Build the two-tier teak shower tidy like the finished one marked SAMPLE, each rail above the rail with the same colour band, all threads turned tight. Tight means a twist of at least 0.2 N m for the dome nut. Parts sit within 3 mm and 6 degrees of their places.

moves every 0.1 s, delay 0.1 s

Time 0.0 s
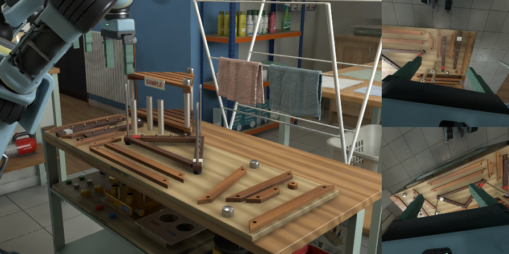C516 R454548541500600500446500584110e452502466 L410545625500600499446501584110e350512669

hold
R500497500e497495499 L500497500e504503502
R499490500e492485499 L499490499e509506504
R499482500500500499500e489476498 L499482499e512504504
R499475499e488471498 L499475500501500499500e513499502
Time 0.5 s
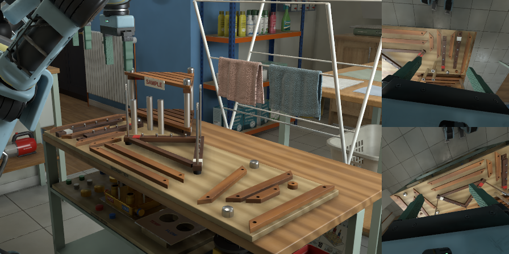C516 R454545541500600500446500584110e450499466 L410542625500600499446501584110e352513670

R500472499501500499500e488470499 L499473500e511494500
R500476500e491472499 L500477499e507490499
R500479500e492473500 L500478499e505488498
R500479500e492473500 L500479500e504488498
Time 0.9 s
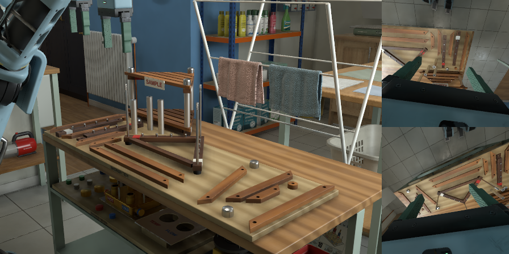C516 R454534541501600501446500584110e445487465 L409531625501600500446500584110e357511670

R500480500e493473501 L500481500e503488497
R500483500e493473502 L501484500e500486497
R502490501499500501500e495475503 L502490501499500501500e496486498
R502499501e499487504 L502499502e498495499
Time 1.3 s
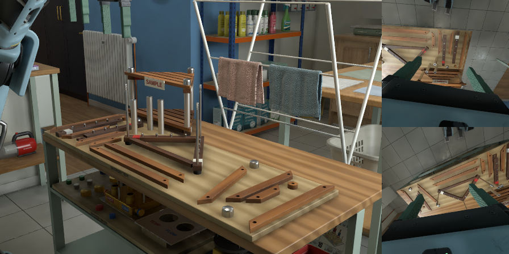C516 R454525541501600501446500584110e442475465 L410522624501600500446500584110e358505668

hold
R501502500
hold
L499498499
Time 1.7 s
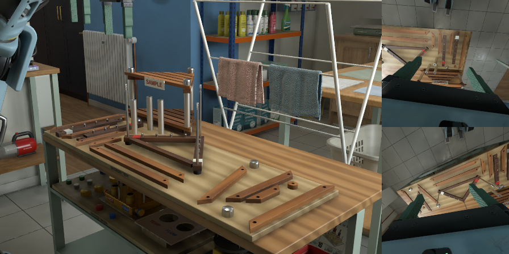C516 R454526542500600500446500584110e442471466 L410523625500600499446501584110e357504668

L499501501
L495507509500497500500e487497506
Re500500500 L489514519500494500500e471493510
L481523530500490500500e456491513
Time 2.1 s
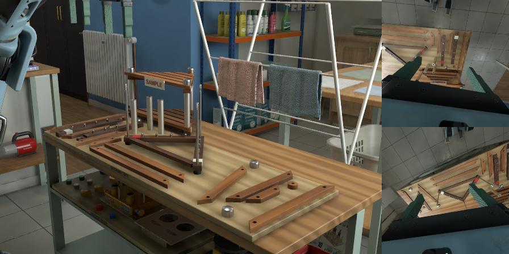C516 R454526541500600500446500584110e442471466 L409525628500600499444500583110e355504669

L476530539500487500500e446496515
L473533543500486500500e449511516
L472536545500486500500e454523515
L473537545500486500500e455526512
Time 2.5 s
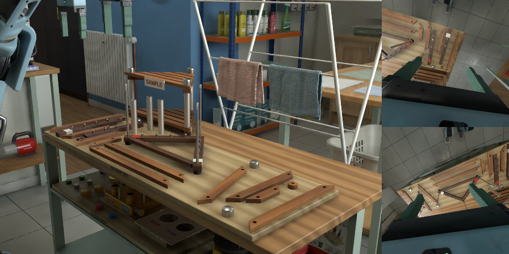C516 R454526541500600500446500584110e442471466 L398539644500600499429500570110e334504676

L473536545500485500500
L474533542501486500500
L476531538501487501500
L482524529500490500500
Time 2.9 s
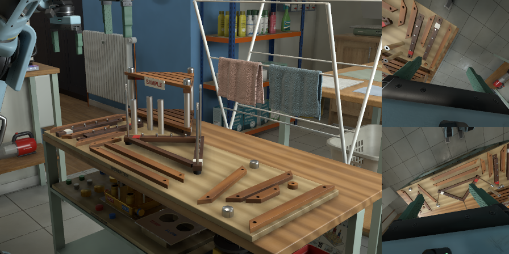C516 R454526542500600500446500584110e442471466 L387554663500600499415500553110e315515680

R500500500 L489515519500494500500
L494507510501497500500
hold
hold
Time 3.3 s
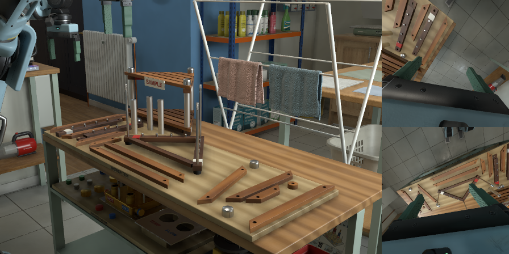C516 R454526542500600500446500584110e442471466 L382560671500600500411500546110e307520680

hold
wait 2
R500500499
R502499497500502500500
R504498495501503500500
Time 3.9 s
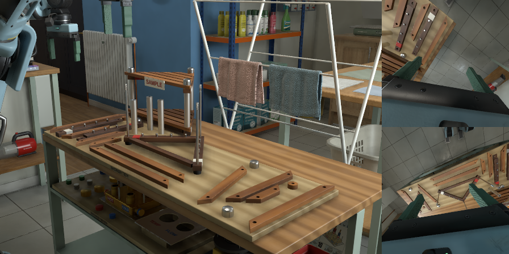C516 R454526541500600500447500585110e442471466 L382560671500600500411500546110e307520680

R506497493501505499500
R508496489501506499500e494499490
R509495487501508499500e492499488
R510494485502509499500e492501486
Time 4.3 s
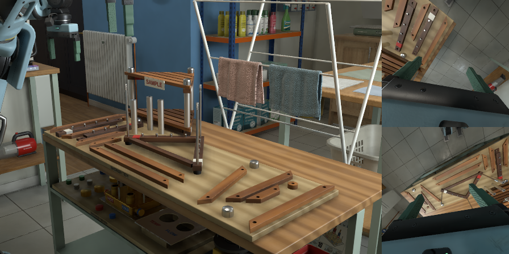C516 R457524537501600501454499589110e440472463 L382560671500600500411500546110e307520680

R512494482502510498500e492504483
R513493479503512498500e491504480
R513494476503513499500e491506479
R513494474503514499500e490507477
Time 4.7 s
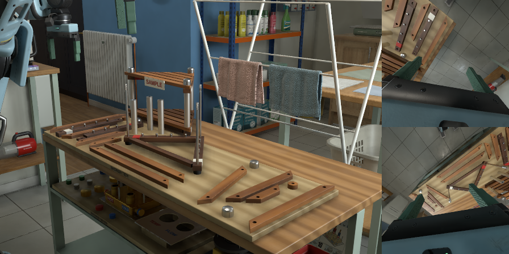C516 R462522529504600505469497595110e437473455 L382560671500600500411500546110e307520680

R514496472504515500500e490510476
R513496471505516500500e489511475
R512498469505516501500e489514475
R511499468505516502500e489516475
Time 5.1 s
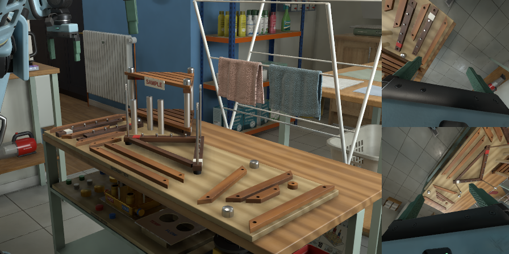C516 R468520517505599510492490599110e432477445 L382560671500600500411500546110e307520680

R510502469505517503500e491519475
R509505470506517503500e492521476
R509508471507516504500e492524476
R507510474507515505500e494526479
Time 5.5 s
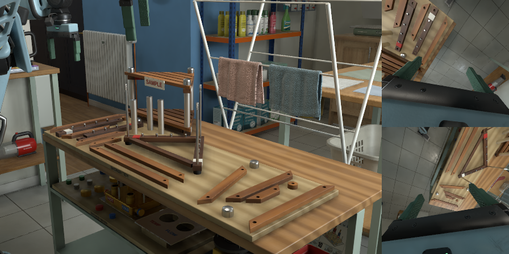C516 R472522504504598519517481597110e428486433 L382560671500600500411500546110e307520680

R506513476507515506500e497528481
R505516480506514507500
R504518485506513507500
R504520489506512508500
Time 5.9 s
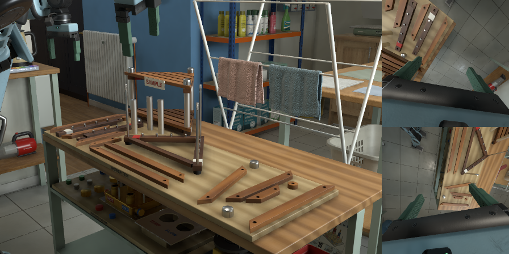C516 R474528494500596528540474588110e427499424 L382560671500600500411500546110e307520680

R503521494506510509500e507534492
R503521499505508509500e512536496
R503521505505507509500e514533500
R501520509504506509500e514528503
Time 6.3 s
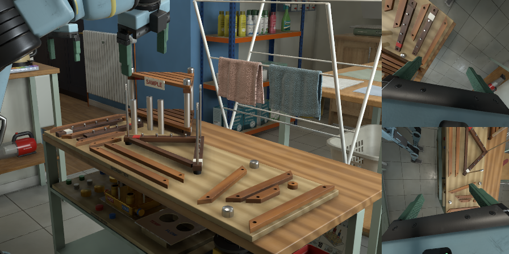C516 R476537493492592538555473579110e430513421 L382560671500600500411500546110e307520680

R500519513502504509500e517527506
R500518518501503508500e520525509
R500515521500502507500
R500514523499501507500e523520515
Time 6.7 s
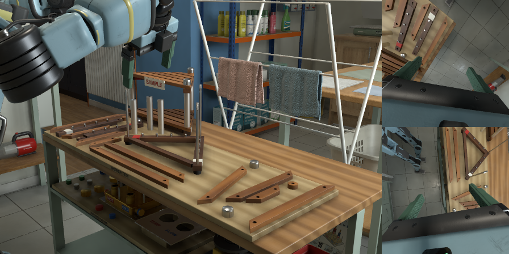C516 R476545500483590541563478574110e437525423 L382560671500600500411500546110e307520680

R500510525498501505500e523514517
R499507526497500504500e522508519
R498505526496499503500e523505522
R499502526496499502500e520501520
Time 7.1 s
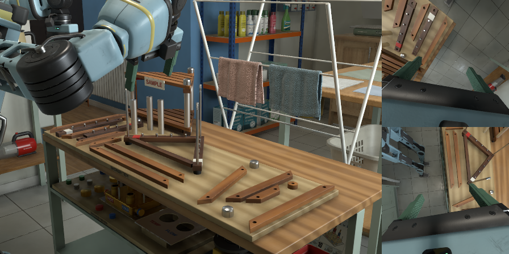C516 R476549511476590537565486575110e447532431 L382560671500600500411500546110e307520680

R499502525495500501500e519498521
R499500523494500499500e518495522
R499498522494500498500e515490520
R498497521494500498500e514488520
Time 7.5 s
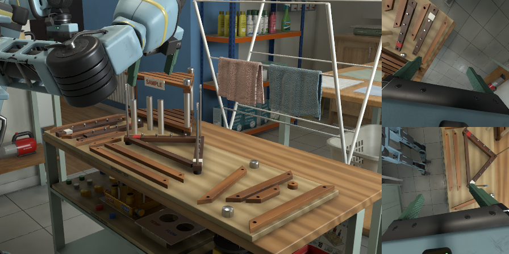C516 R475549521476593529564493576110e455531441 L382560671500600500411500546110e307520680

R499496518493500497500e513487520
R499496516493500496500e511486519
R499495515493501495500e509486517
R500495513493501495500e507485515
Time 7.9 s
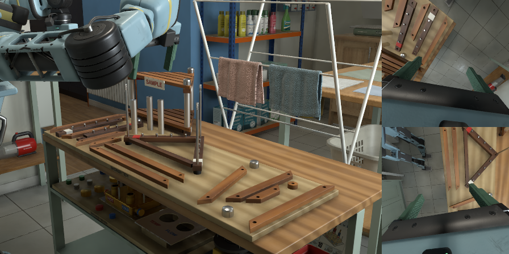C516 R475547529481596519564497576110e461525449 L382560671500600500411500546110e307520680

R500495511493501495500e506484515
R500493509494502495500e504483513
R501495508494502495500e503484512
R501494507495502495500e502486510
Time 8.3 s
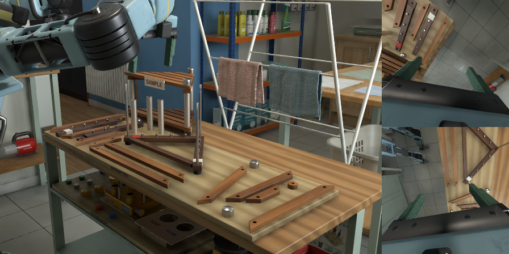C516 R475545534489599510566500575110e464518456 L382560671500600500411500546110e307520680

R501495505495502495500e502488510
R501496504496502496500e501489508
R501495503497501496500e501490507
R501495502497501497500e500491505
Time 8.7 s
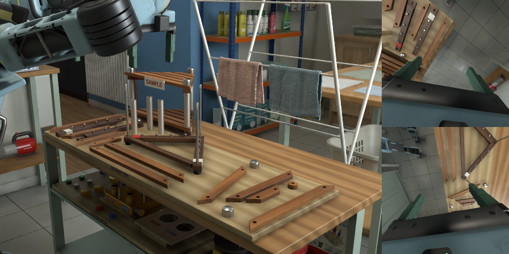C516 R475543536497600503568500573110e464513461 L382560671500600500411500546110e307520680

R501498502497501498500e501493505
hold
R500500501499500499500
hold
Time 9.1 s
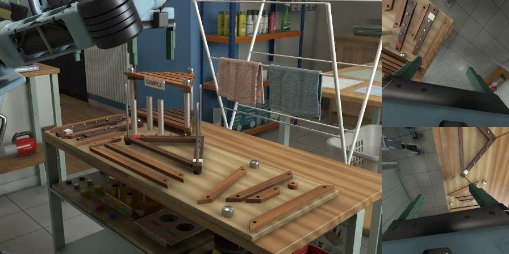C516 R476542537499600500569501572110e464510463 L382560671500600500411500546110e307520679

hold
hold
R507509498500506500460
R515520496500512500460
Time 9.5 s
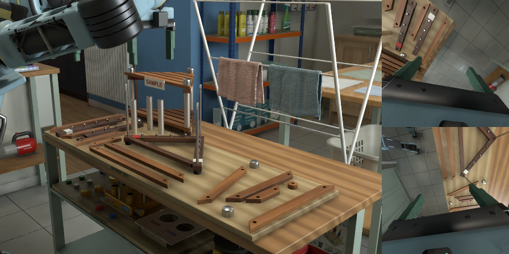C516 R476542537500600500570500572110e465509463 L382560671500600500411500546110e307520679

R524532494500518500460
R531541492500523500460e501514494
R534546491500526500460e501514495
R536547491500528500500
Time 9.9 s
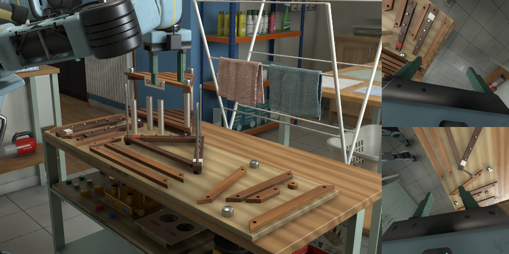C516 R487557534500600499588501548056e465515461 L382560671500600500411500546110e307520680

R537548490501529500500
R536549490500528499500
R536549491500528499500
R537549492500529500500
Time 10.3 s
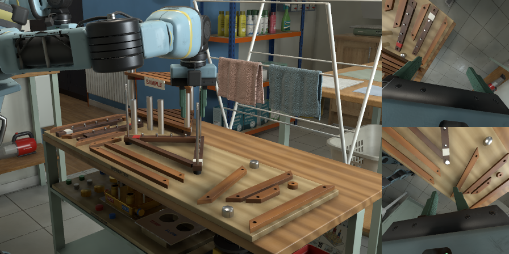C516 R503578530500600500600500506038e466522461 L382560671500600500411500546110e307520680

R537549491500529500500
R536547491500527499500e506515516
R533543491500525499500
R527535494500521499500
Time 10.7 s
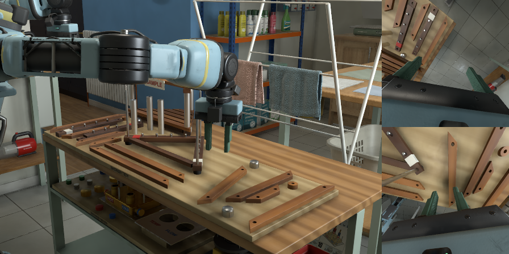C516 R519600526499600500594501465038e469530467 L382560671500600500411500546110e307520680

R517527497500513499500
R508519499500506499500
R503509500
hold
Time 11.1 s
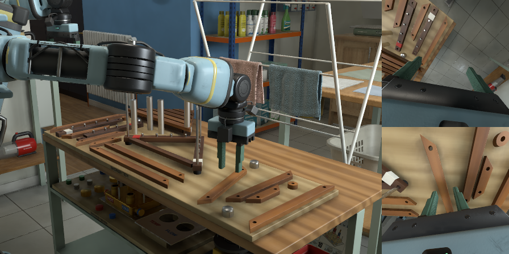C516 R525611525500600500586500449038e470536473 L382560671500600500411500546110e307520680

R500500501
hold
hold
hold
R499507504500499500500
